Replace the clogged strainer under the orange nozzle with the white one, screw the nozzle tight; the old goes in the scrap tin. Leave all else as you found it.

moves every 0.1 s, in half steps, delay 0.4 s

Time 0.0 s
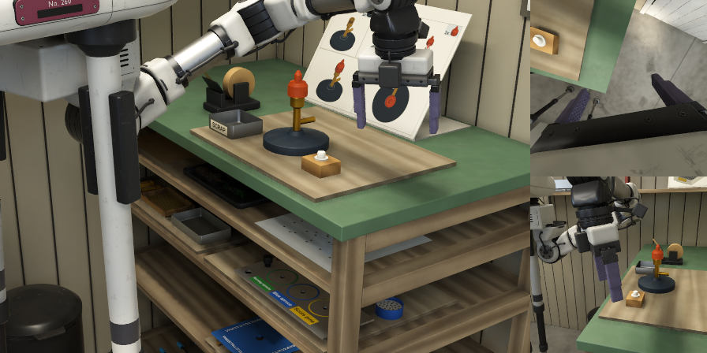C522 R556600558512599509591492460110e499567623

hold
B495500500
B482500500
B465500500
B452500500
B449500500
B455500500
B469500500
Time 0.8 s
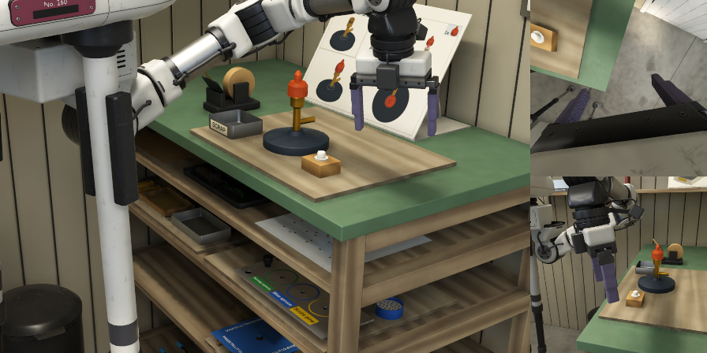C522 R553600553512599508592493460110e495567618

B486500500
hold
hold
hold
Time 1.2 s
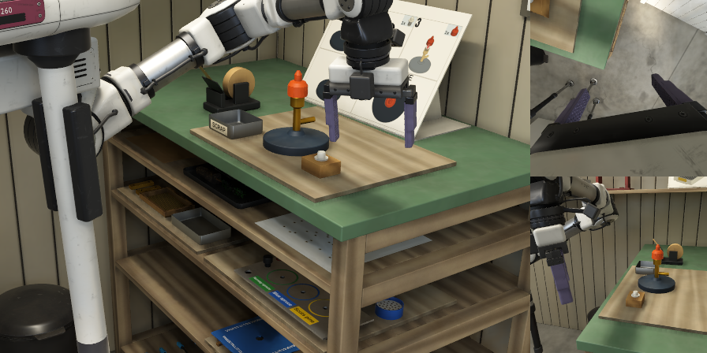C522 R542600537512599509591492460110e484567603

hold
hold
hold
R496496522500506500500
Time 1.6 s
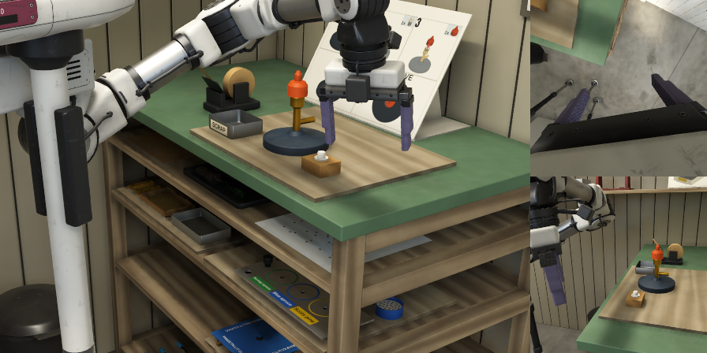C522 R542600537512599509591492460110e484567603

R488490547502516500500
R483480572502542502500
R481472584502570502500
R480468590504592503500
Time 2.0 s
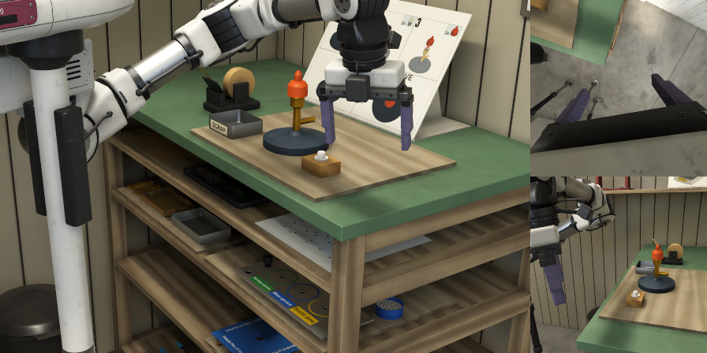C522 R542600537512599509591492460110e484567603

R478468587504600501500e451518561
R479470583504604501500e448512555
R479470583505604503500e441496547
R479472585505604503500e445494540
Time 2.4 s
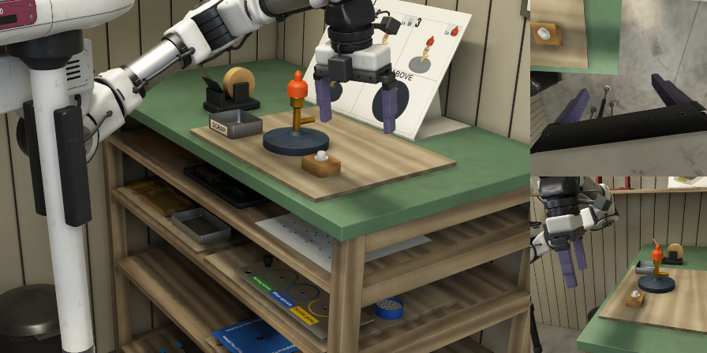C522 R538595555514599505565494424110e475570616

R479472585505604503500e448494534
R479474585505604503500e449492528
R478476587507604504500e452488523
R476478587507604504500e456486518
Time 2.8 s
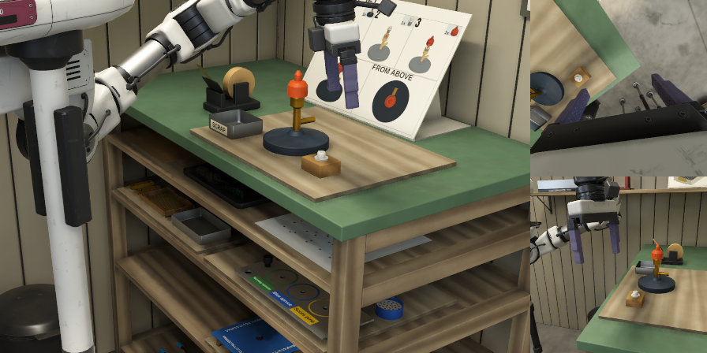C522 R534589570514599498507497400110e467571625

R476480589507604504500e460488514
R478482589506604501500e461488512
R477486591506604501500e463486511
R477492591508604502500e465488509
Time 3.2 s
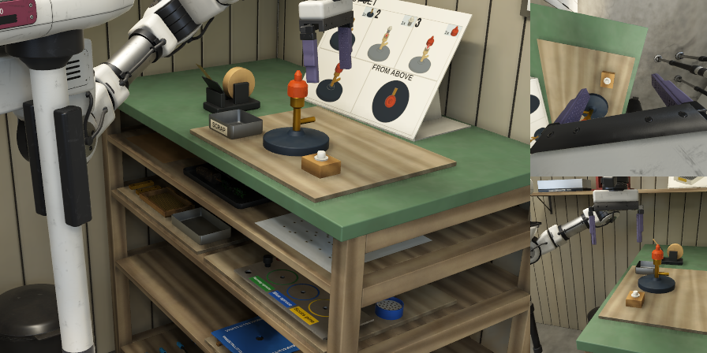C522 R529584587509599494439501421110e457569631

R477496591508606502500e463488509
R477504591506606499500e462490509
R477512593506604499500e461496510
R478524589506604499500e466512516
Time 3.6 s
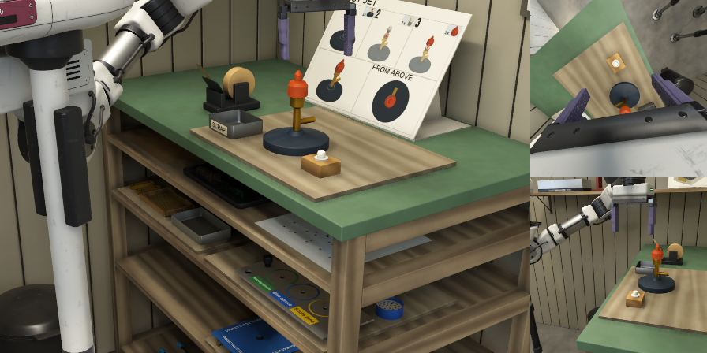C522 R524581606503600494402502482110e448567634

R481536584504602499500e469520520
R483554574502590498500e463520521
R485564564502574498500e465526521
R489558543504548501500e476528518
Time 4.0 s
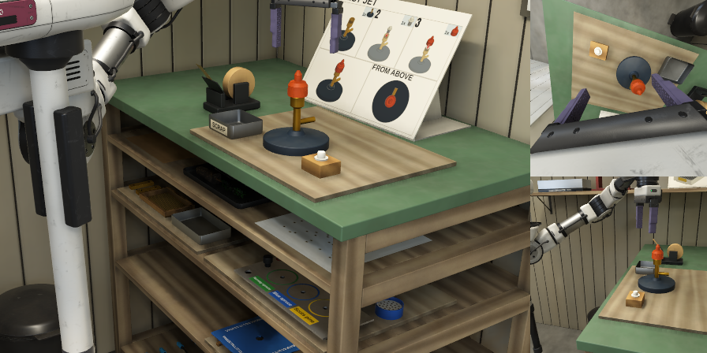C522 R519583627500600498421502561110e439566637

R495544524502524500500e487524512
R498524510
hold
hold
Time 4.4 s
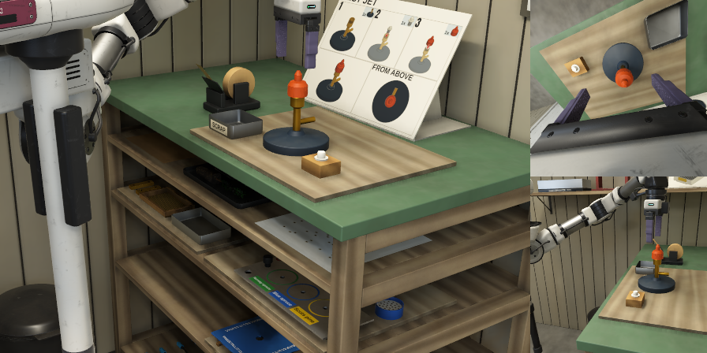C522 R516593639500600499459501591110e434570640

hold
hold
hold
hold
R510512502500500500462
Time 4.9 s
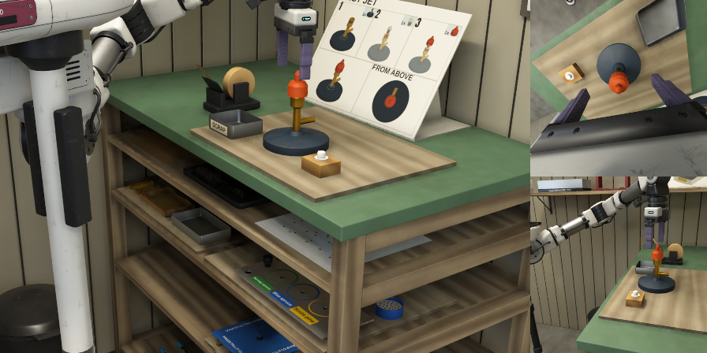C522 R516597641500600500465500594110e432573642

R520526504
R518542502
R508546500
R500540500
R500530500500500500460
R500518500500500500460
R500508500500500500460
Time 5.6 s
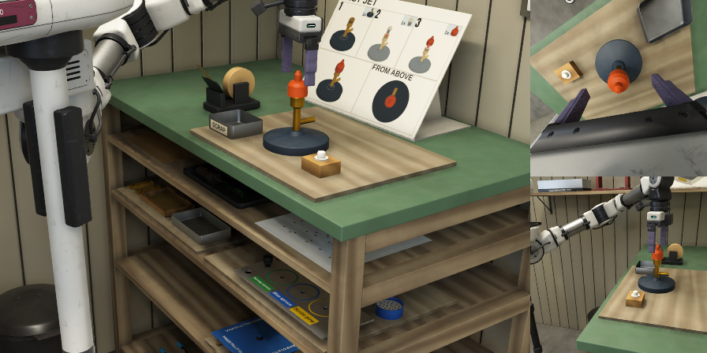C522 R519602642500600500465500594110e434575642

R500502500500500500460
R500500500500500500460
hold
hold
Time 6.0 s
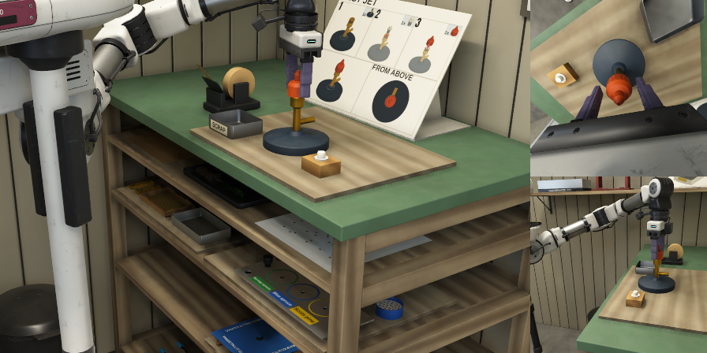C522 R519609641500600500465500594053e433579643

R500500500500456500500
R500500500500412500500
R500500500500388500500
R500500500500388500500
R500500500500388500500
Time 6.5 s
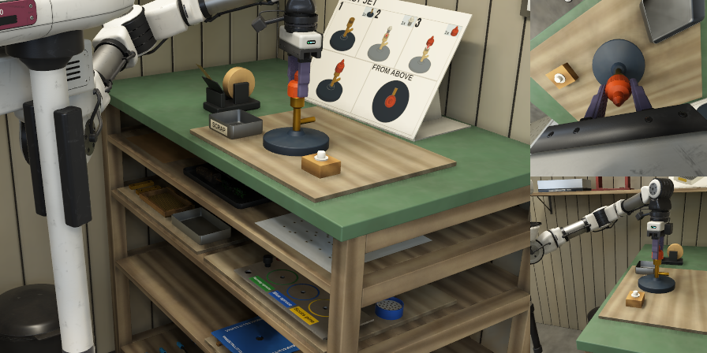C522 R519609642500600500464500593039e433579643

R500500498502388500500
R500500498502386502500
R500500498500386502500
R500500498500388502500
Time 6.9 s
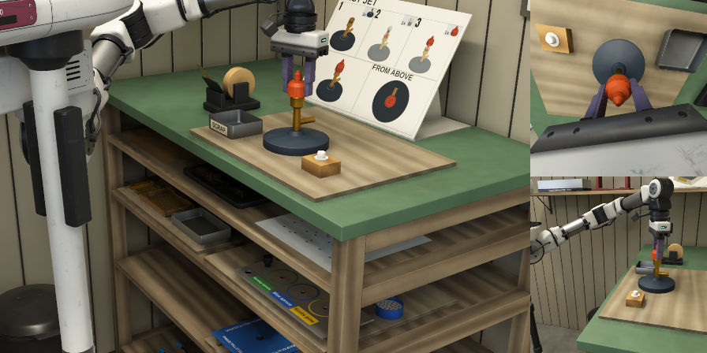C522 R519609642500600500413500550039e432575642

R500500500500394502500
R500500498500426502500
R500500498500460502500
hold
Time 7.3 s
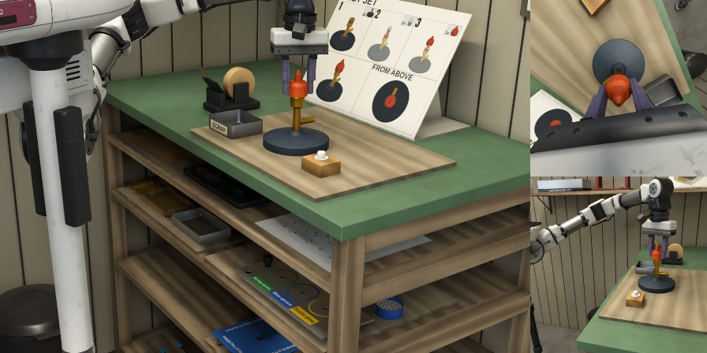C522 R519609642501600500404500473039e430570641

hold
hold
R500500498500500502510
hold
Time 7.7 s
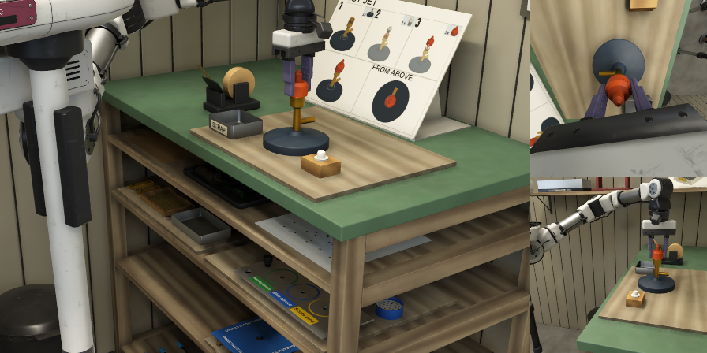C522 R518609642501600500432500427039e429566639

hold
hold
hold
R500500502
R500500502500524500500
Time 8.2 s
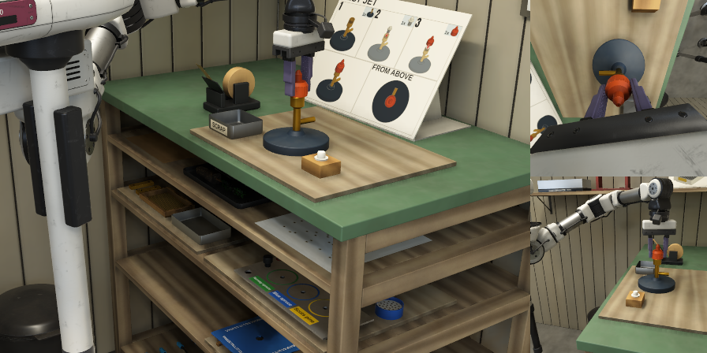C522 R519609642501600500433500426046e429566639

R500500500500564500500
R500500500500594500500
R500502500500606500500
R500500500500608500500
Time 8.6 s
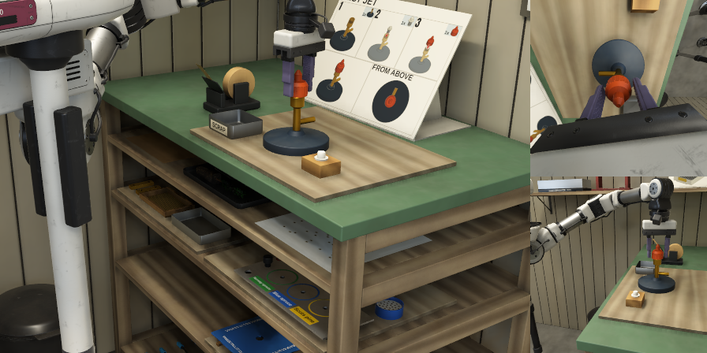C522 R519609642500600500429500429049e430566639

R500500500500608500500
R500500500500606500500
R500500500500606500500e507516506
R500500500500606500500
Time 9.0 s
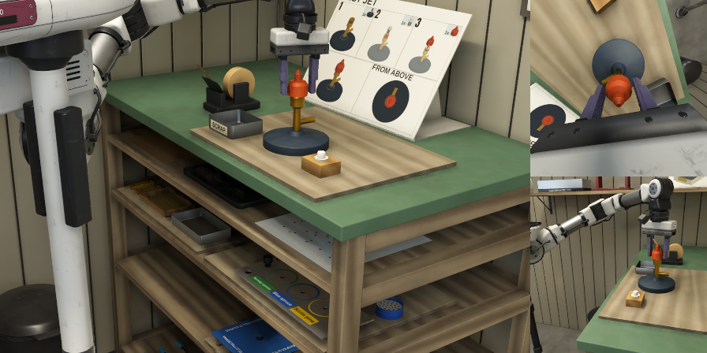C522 R518609642500600500402500482049e430570641

R500500500500608500500
R500502500500608500500
R500500500500608502500e504506501
R500500500500586500460e499484496
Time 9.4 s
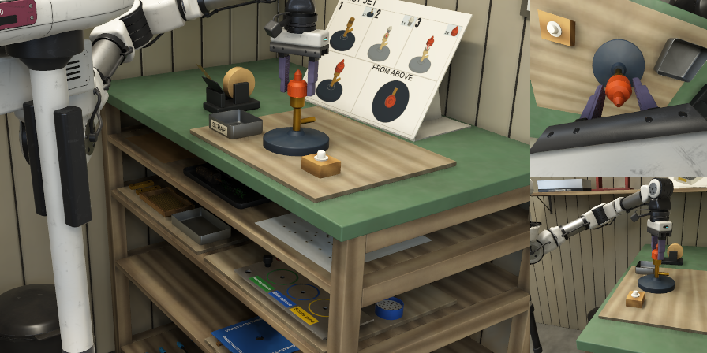C522 R519609642500600500416500554049e432575642

R500500500500552500460
R500500500500522500460
hold
R500500500500502500460
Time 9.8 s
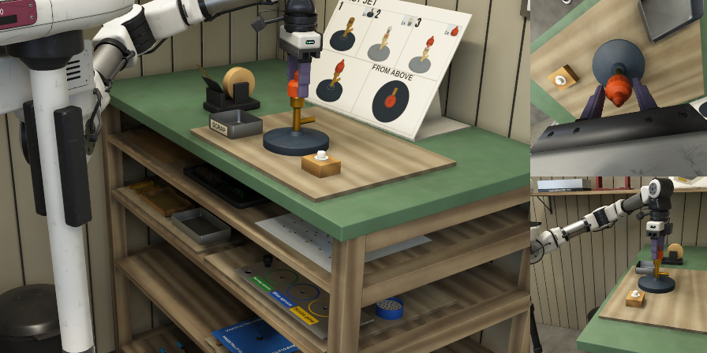C522 R519609642500600500476500597049e433579643

hold
hold
hold
hold
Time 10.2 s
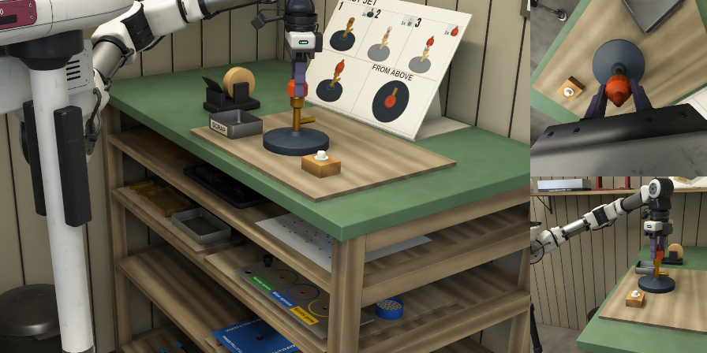C522 R519609642500600500491500600040e432577643

R500500500500454500500
R500500500500406500500
R500500500500382500500
R500500500500382500500
R500500500500382500500
R500500500500382500500
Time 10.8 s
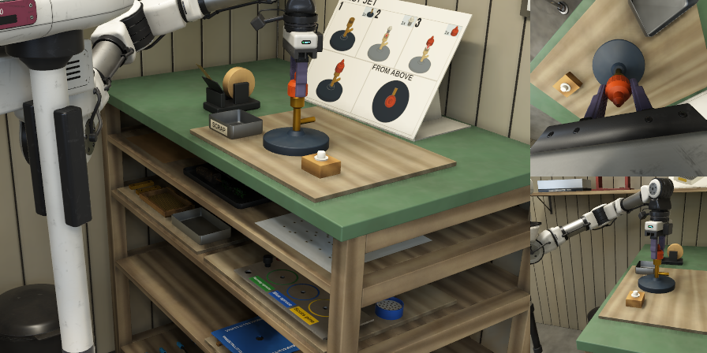C522 R519609642500600500472500596040e432576643

R500500500500380500500
R500500500502380502500
R500500500502382502500e499486494
R500500500502382502500
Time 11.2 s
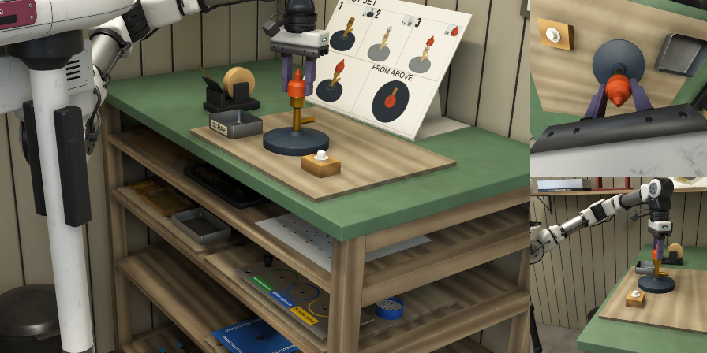C522 R519609642500600500410500544040e431571641

R500500500502382502500e504502501
R500500500500380502500
R500500500500380502500e505510503
R500500500500382502500e504504501
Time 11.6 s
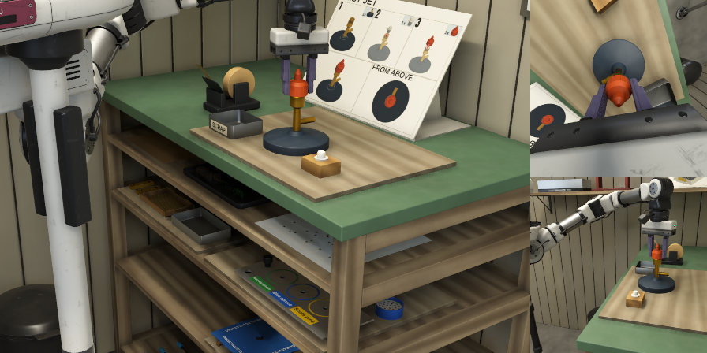C522 R519608642501600500407500463040e430567639

R500500500500382502500e502498498
R500500500500382502500e502498498
R500500500500380502500e502502500
R500500500500380502500e504508503
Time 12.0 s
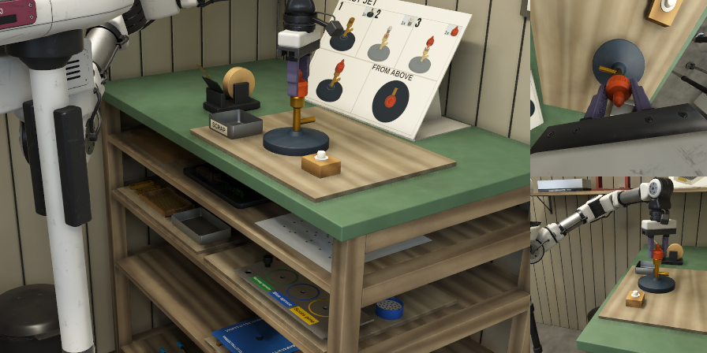C522 R519608642501600500466500406040e429566639

R500500500500382502500
R500500500500382502500e502498498
R500500500500380502500e502500500
R500500500500380502500e504508503
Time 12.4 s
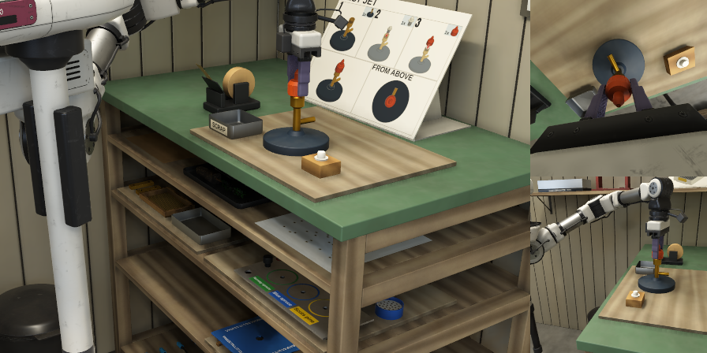C522 R519608642500600500556500417040e430567639

R500500500500382502500e504504501
R500500500500382502500
R500500500500382502500e502498498
R500500500500380502500e502498498
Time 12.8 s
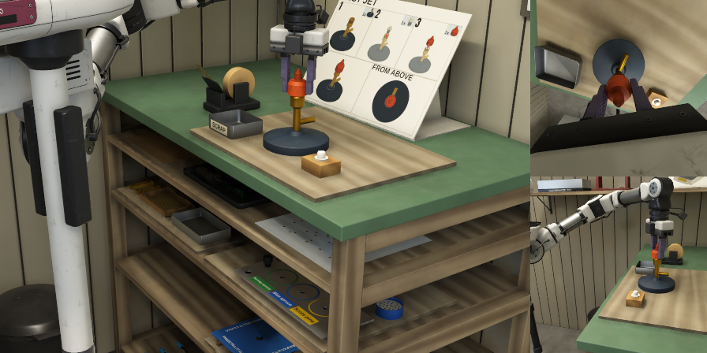C522 R519608642500600500597500476040e430567639

R500500500500380502500
R500500500500388502510
R500500500500422502509
R500500500500460502500
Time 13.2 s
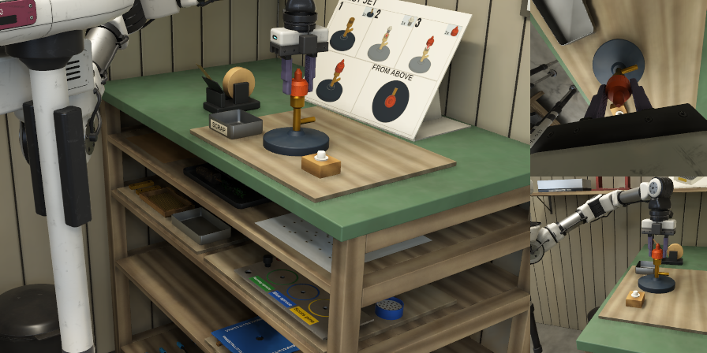C522 R519608642500600500583500555040e429566639

hold
hold
hold
R500500500500500500500
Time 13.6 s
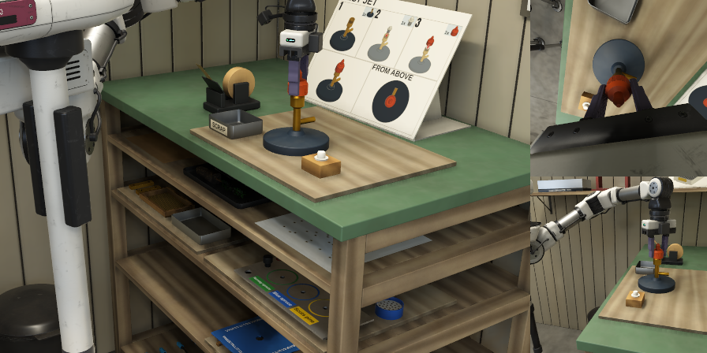C522 R519608642500600500532500595040e429562637

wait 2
R500500500500546500500
R500500500500592500500
R500500500498616500500e506538520
R500500500498618500500
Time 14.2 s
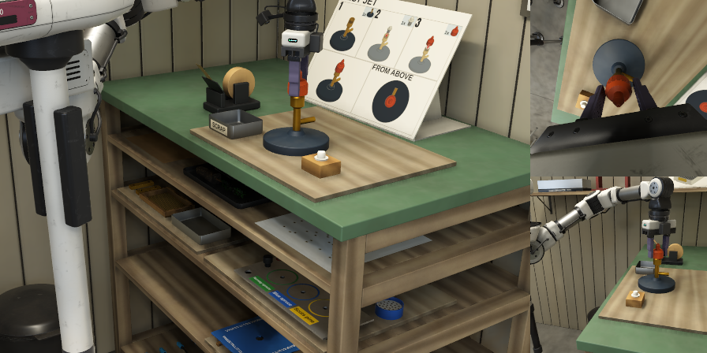C522 R519608642500600500529500596049e429562637

R500500500500618500500
R500500500500618500500
R500500498500618500500
R500500500500618500500
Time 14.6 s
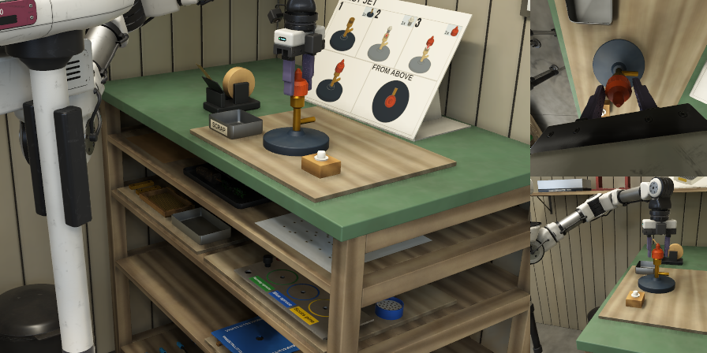C522 R519608642500600500572500569049e430566639

R500500500500618500500
R500500500498618500500
R500500500498618500500e502508502
R500500500500618500500
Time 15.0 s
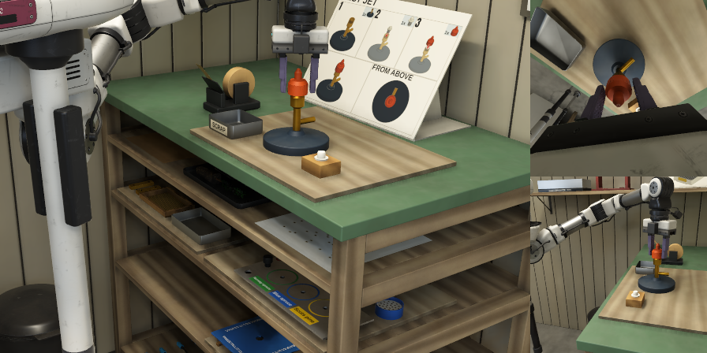C522 R519608641500600500599500483049e431573642

R500500500500618500500
R500502500498618500500e498498500
R500502500498618500500e495490497
R500498500500618498500
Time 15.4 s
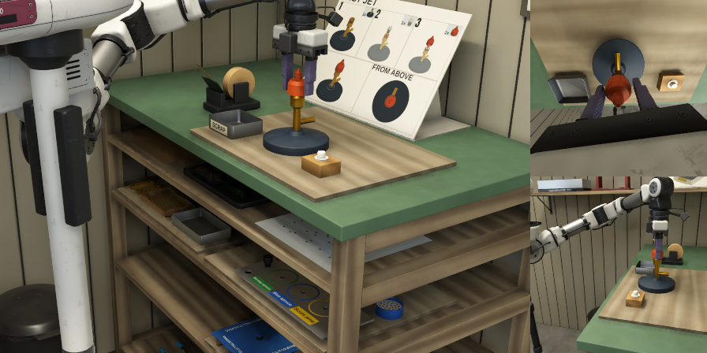C522 R519608642500600499562500422049e432576643

R500498500500618500500e500502500
R500500500500616500500e500496500
R500500500498616500500
R500500500498618500500e500500500
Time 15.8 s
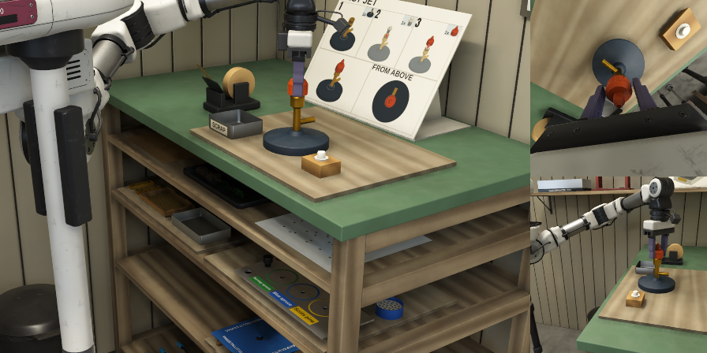C522 R519608642500600500484500401049e432575642

R500502500500618500500e498494498
R500500500500618500500
R500500500500618500500e500500500
R500502500500618500500e498492498
